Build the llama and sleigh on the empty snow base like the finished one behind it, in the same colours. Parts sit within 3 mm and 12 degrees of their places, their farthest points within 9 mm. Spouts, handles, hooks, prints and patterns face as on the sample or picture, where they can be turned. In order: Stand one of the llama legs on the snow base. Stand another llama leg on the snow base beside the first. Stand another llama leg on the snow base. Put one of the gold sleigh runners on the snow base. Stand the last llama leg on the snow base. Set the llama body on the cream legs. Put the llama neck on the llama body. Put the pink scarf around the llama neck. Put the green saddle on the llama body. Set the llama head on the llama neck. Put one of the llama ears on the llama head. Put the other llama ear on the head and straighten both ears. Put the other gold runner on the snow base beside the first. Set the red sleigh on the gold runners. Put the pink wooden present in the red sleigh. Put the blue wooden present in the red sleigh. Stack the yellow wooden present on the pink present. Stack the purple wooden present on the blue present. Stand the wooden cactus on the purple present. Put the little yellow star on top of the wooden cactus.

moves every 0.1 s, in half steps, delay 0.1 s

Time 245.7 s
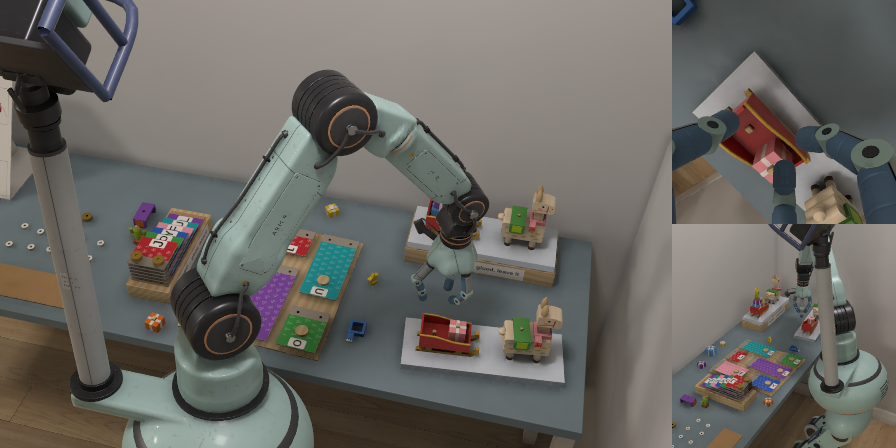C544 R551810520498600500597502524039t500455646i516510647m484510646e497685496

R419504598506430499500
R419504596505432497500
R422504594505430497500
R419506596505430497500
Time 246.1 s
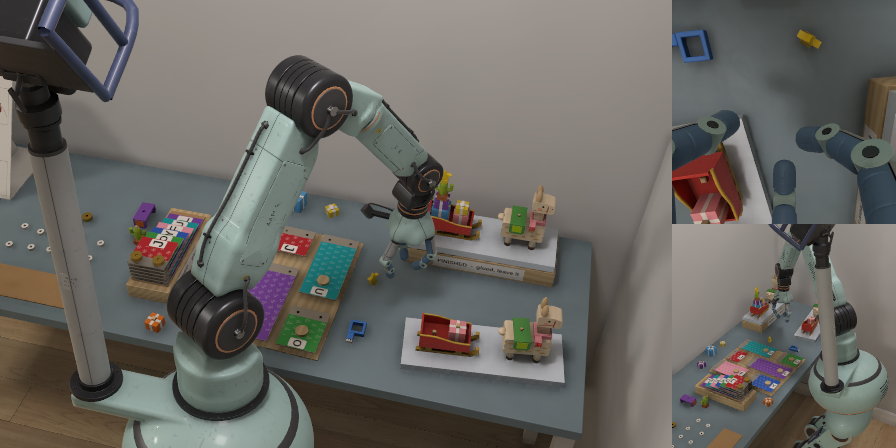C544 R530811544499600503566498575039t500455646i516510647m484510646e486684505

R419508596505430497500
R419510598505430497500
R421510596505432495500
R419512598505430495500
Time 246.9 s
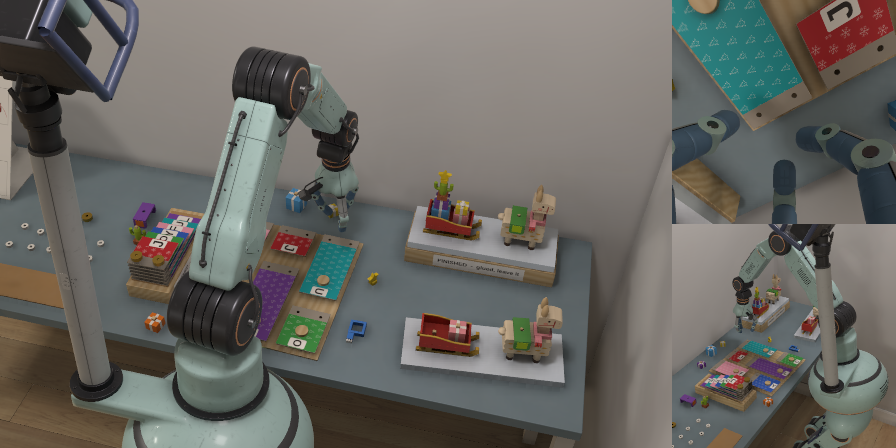C544 R494815586502600508465494593039t500455646i516510647m484510646e471693525

R421518596504432493500
R422518594504432493500
R425520589502436492500
R436524577501444494500
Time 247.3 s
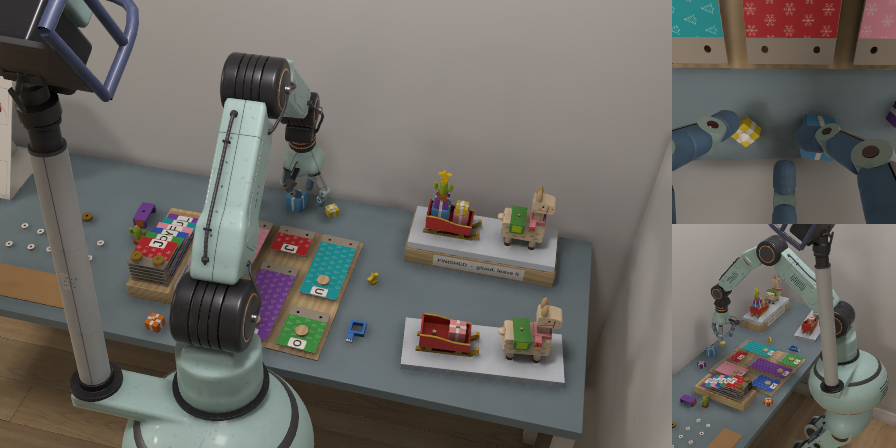C544 R476819607503599510423496563039t500455646i516510647m484510646e463703536

R459530550503464497500
R482532524502484499500
R494522509502494500500
hold
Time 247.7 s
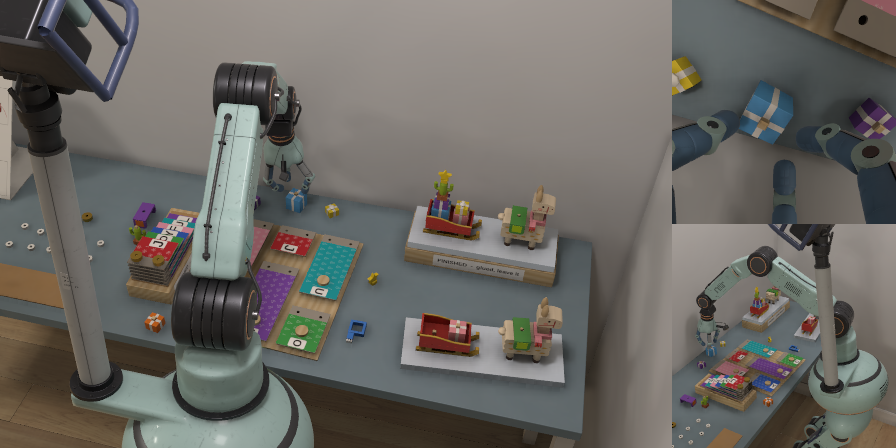C544 R468825616503599511410498543039t500455646i516510647m484510646e460710541

hold
hold
hold
hold
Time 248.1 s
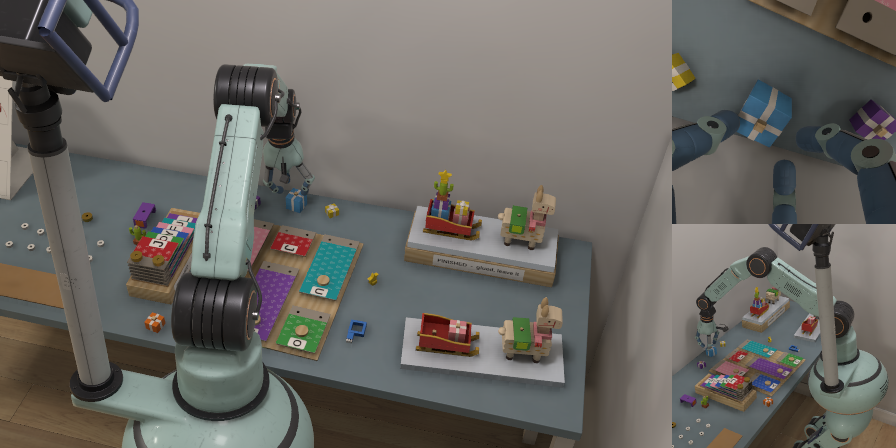C544 R468826616503599512410497543039t500455646i516510647m484510646e460710541

Rt500493500i497498500m503498500
hold
hold
Rm501499500
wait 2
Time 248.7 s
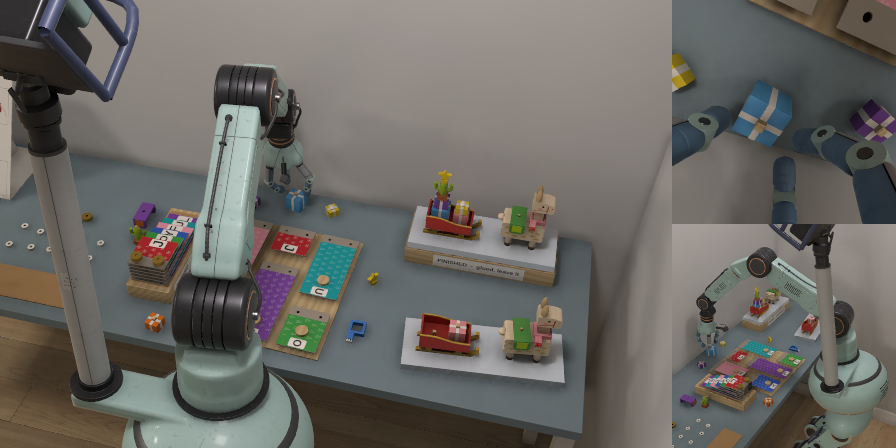C544 R468826616503599512410497543039t500448646i513508647m487508646e460710541

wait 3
R500510500500502498500
R502522500
R502526500500502500500
R502524500
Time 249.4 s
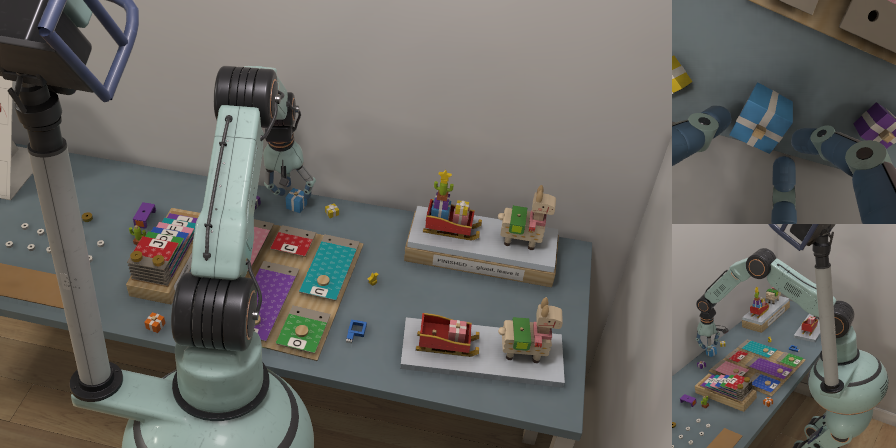C544 R468829616504599512410498544039t500448646i513508647m487508646e460711541

hold
R498504500
hold
R500500500
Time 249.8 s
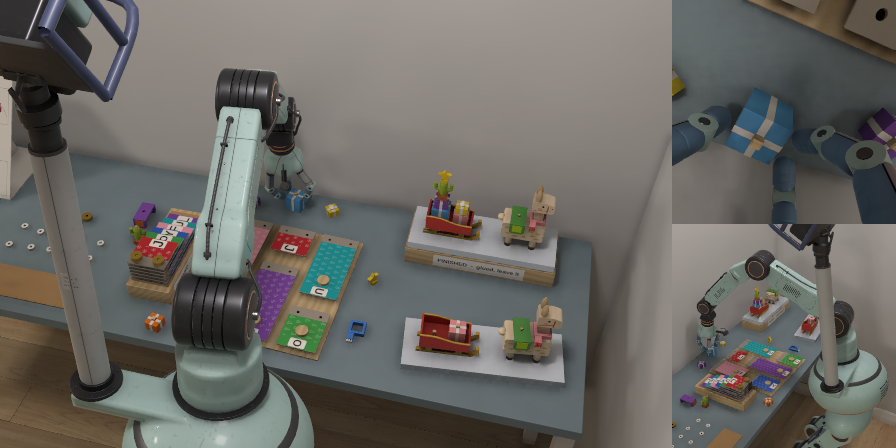C544 R468831616504599512411498545039t500448646i513508647m487508646e460713543

Rt500505500i496498500m504498500
hold
Rt500505500i496497500m504498500
Rt500505500i496497500m504497500
Rt500505500i496497500m504497500
